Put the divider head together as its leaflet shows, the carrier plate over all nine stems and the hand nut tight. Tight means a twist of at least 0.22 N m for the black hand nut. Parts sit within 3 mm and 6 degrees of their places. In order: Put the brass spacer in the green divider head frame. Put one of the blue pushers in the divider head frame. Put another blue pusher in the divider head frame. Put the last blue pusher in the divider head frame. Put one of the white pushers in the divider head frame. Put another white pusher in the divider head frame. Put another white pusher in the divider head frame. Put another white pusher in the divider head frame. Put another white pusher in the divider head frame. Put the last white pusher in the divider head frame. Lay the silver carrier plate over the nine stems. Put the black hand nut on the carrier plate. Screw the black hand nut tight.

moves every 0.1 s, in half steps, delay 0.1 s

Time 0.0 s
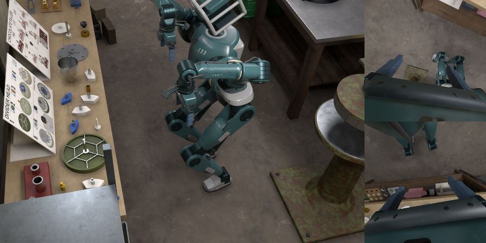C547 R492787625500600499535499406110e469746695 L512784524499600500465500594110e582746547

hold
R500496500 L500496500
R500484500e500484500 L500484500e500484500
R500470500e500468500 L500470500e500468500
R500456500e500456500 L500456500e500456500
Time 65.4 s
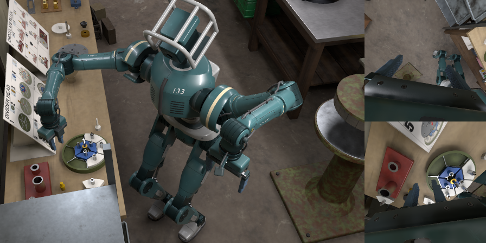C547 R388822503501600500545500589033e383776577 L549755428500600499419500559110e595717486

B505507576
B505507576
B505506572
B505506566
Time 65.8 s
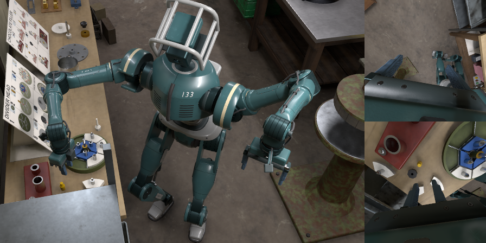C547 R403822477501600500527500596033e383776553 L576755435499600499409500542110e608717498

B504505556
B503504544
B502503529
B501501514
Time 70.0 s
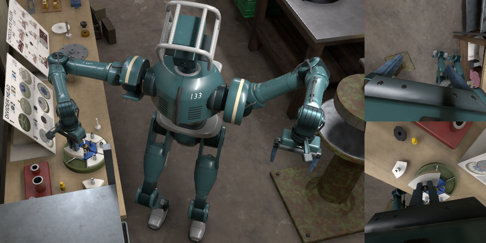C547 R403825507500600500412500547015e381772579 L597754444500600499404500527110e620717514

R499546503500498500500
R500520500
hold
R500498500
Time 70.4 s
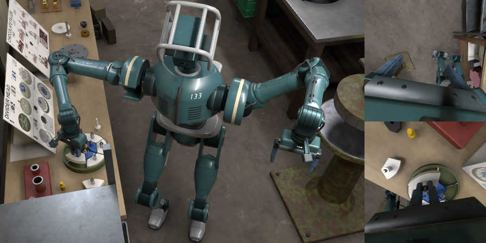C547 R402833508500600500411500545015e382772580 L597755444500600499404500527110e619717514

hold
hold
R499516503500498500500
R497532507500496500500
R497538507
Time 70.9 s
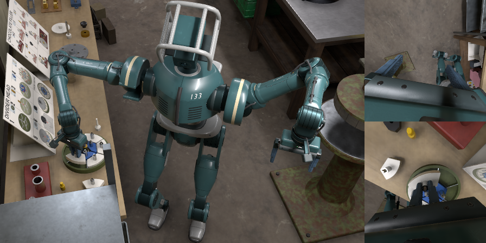C547 R402836509500600500410500544015e382772580 L597755444500600499404500527110e619717514

R499534503
R502532499
R500530500
R500520500
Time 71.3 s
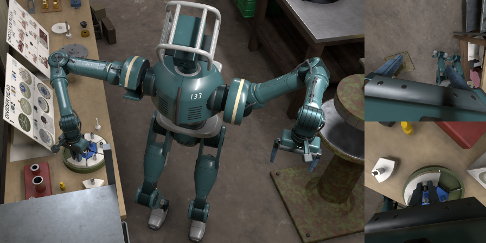C547 R402843509500600500410500544015e381773579 L597755444500600499404500527110e619717514

hold
hold
hold
R500500500500500500518
hold
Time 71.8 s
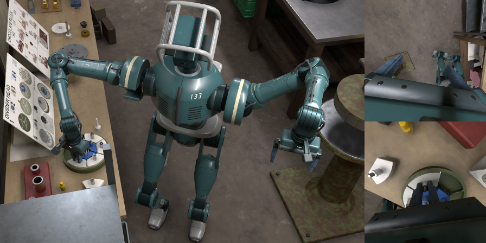C547 R402844509500600500410500544016e381773579 L597755444500600499404500527110e619717514

hold
hold
hold
hold
R500484500
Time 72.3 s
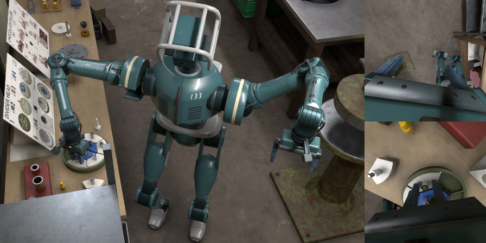C547 R402844509500600500410500544033e381773579 L597755444500600499404500527110e619717514

R500454500
R495424489500516500500
R488406472500546500500
R477412438500570500500
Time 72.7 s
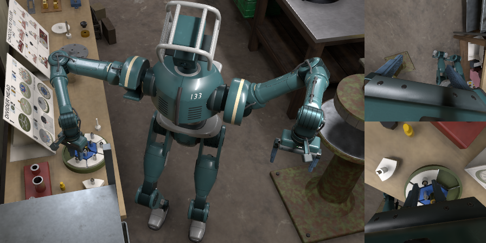C547 R402836508500600500412500547033e382772580 L597755444500600499404500527110e619717514

R463440404500582500500
R456468380502586499500e487510383
R453488372503586501500
R451496369501586502500
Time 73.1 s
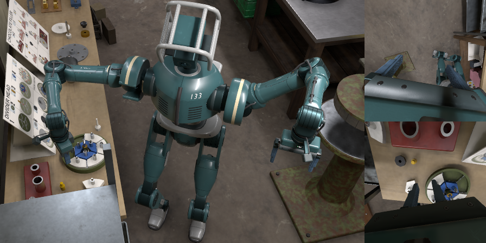C547 R394822487501600500456501590033e380774557 L597755444500600499404500527110e619717514

R451502369499588503500
R451506369499586503500
R453514375499584503500
R456530387497580502500
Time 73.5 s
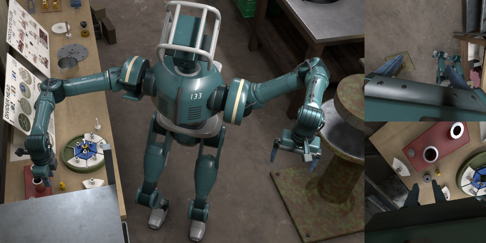C547 R384822460501600501517499599033e386776531 L597755444500600499404500527110e619717514

R466554412498572504500
R477568441499560503500
R488568472499546503500
R493552493498528504500
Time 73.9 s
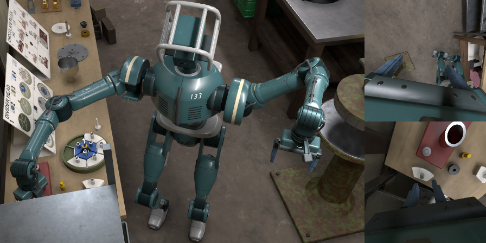C547 R378832444501600501561499579033e394780517 L597755444500600499404500527110e619717514

R496526501498512501500
hold
hold
hold
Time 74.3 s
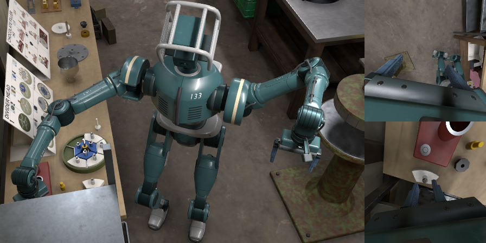C547 R378837444501600500568500574033e394781517 L597755444500600499404500527110e620717514

R500522500499500503500
R501544497
R501556497
R500552500
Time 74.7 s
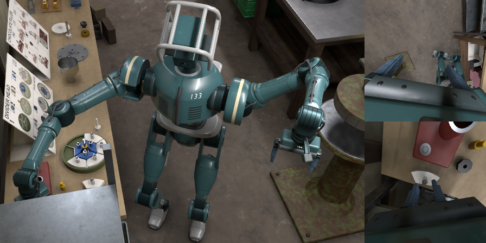C547 R378843444499600500568500574033e395784516 L597755444500600499404500527110e620717514

R500534500
R500512500
hold
hold
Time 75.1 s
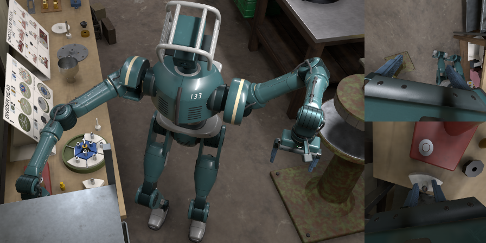C547 R378849444499600500568501574033e396786516 L597755444500600499404500527110e619717514

hold
hold
R500500500500500500467
hold
hold
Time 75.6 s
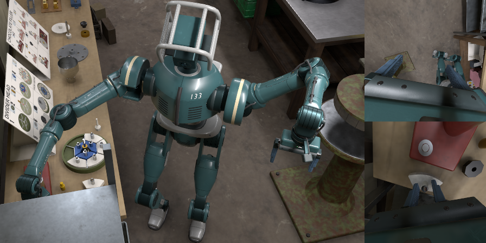C547 R378849444499600500568501574027e396786516 L597755444500600499404500527110e619717514

hold
hold
hold
R500484500
R500454500
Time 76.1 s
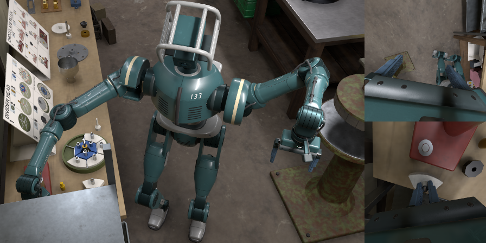C547 R378849444499600500568500574015e396786516 L597755444500600499404500527110e620717514

R499418498499500498500
R501390497
R507382507502492499500
R524390520502474499500
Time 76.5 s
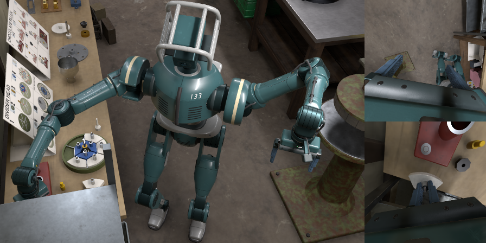C547 R378831443500600499567500574015e394778517 L597755444500600499404500527110e619717514

R541416535500450500500
R556446546500424500500e468476549
R563474554502410499500e473488552
R566488557502404499500
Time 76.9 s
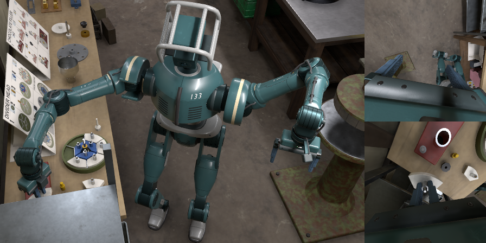C547 R385816450500600499540501592015e389773524 L597755444500600499404500527110e619717514

R568496557502402499500
R568500557502402499500
R566502554502408499500
R560502549502418499500
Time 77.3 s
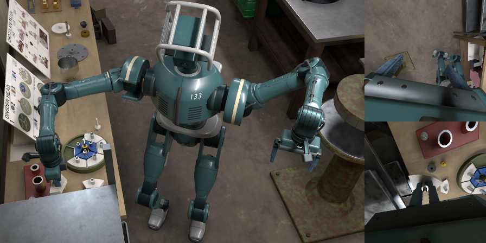C547 R401814463499600499465500594015e384773535 L597755444500600499404500527110e619717514

R550502541502432499500
R536500531502448499500
R524500520502466499500
hold
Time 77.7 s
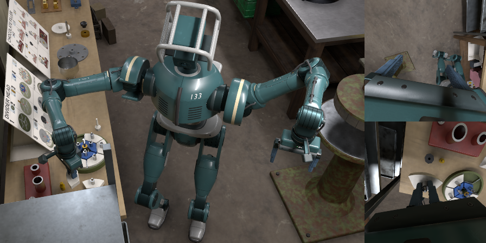C547 R410814471500600500427500569015e383774539 L597755444500600499404500527110e619717514

R504500502499496498500
hold
R500500500500500500500
B497498496
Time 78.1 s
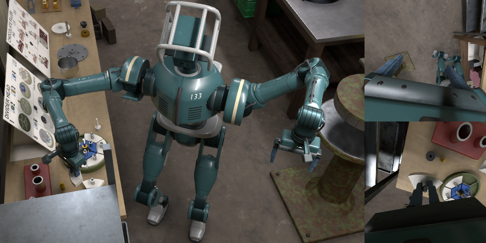C547 R411814471500600500425501566015e383774539 L597755444500600499404500527110e619717514

B488492487
B475483474
B464476463
B458473456
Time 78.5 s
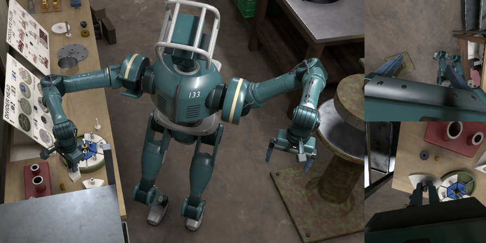C547 R404815484500600500428500570015e379774558 L589755447500600500405500532110e613717517

B458473456
B464476462
B474482472
B486491485
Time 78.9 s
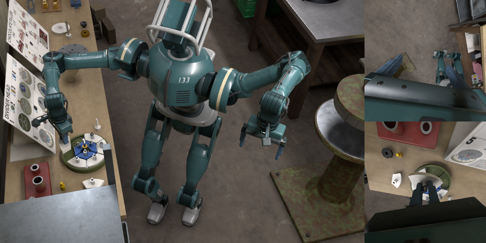C547 R390814517500600500437500578015e374774591 L569754459500600499410500543110e602717524

hold
hold
hold
hold
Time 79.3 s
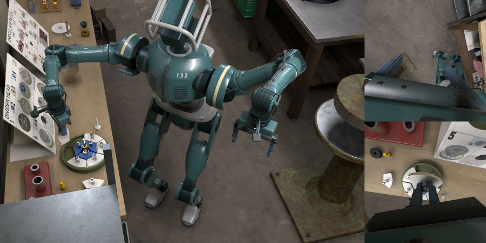C547 R389815521500600500438500579015e374774593 L567755460500600499410500544110e602717525

hold
hold
hold
hold
R500522500
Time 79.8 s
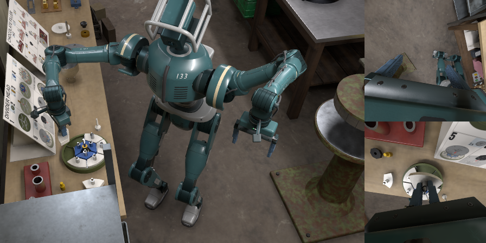C547 R389815521500600500438500579015e374774593 L567755460500600499410500544110e602717525

R500546500
R499564503
R499568503
R499560503
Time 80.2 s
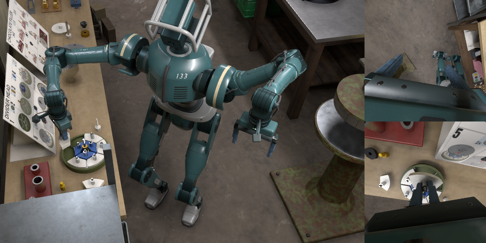C547 R389825521500600500438500579015e374778594 L567755460500600499410500544110e602717525

R501546502
R500524500
hold
hold
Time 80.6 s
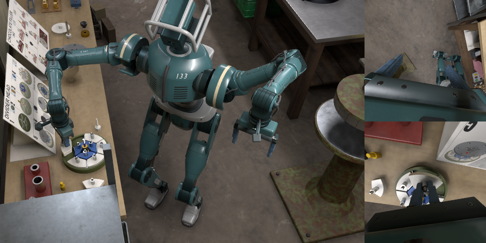C547 R389833521500600500438500579015e374780594 L567755460500600499410500544110e602717525

hold
R503516501
R506532501500502500500
R507538503
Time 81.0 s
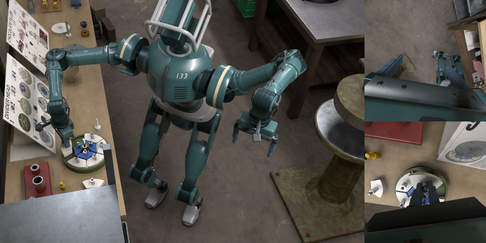C547 R389836521500600500439500579015e374781594 L567755460500600499410500544110e602717525

R503534501
R502534499
R500532500
R500520500
